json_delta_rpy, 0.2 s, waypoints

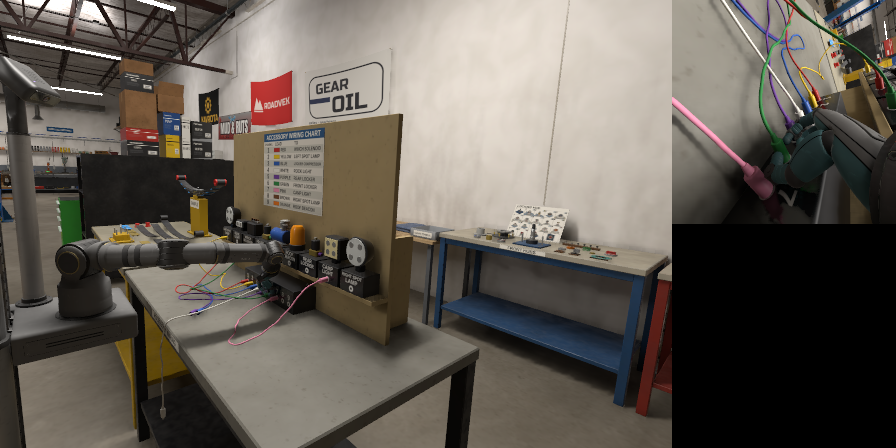R 613 -107 907, 31 -5 -95, -8 99 -8, 9, tips 17 24 89, 16 53 91, 5 38 53. Base. Camera -27 -1240 1383, 64 76 -15, 77 -64 4

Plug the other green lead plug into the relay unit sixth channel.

{"arm": {"position": {"x": -0.7, "y": -1.8, "z": -1.2}, "rotation": {"roll": 0.2, "pitch": 0.0, "yaw": 0.0}, "grip": 0.22, "thumb": {"thumb_x": -1.9, "thumb_y": -6.4, "thumb_z": 2.4}, "index": {"index_x": -0.1, "index_y": 2.8, "index_z": 1.4}, "middle": {"middle_x": 0.0, "middle_y": -0.5, "middle_z": 5.0}}, "base": {"forward": 0.0, "left": -0.2, "turn_left": 0.0}}
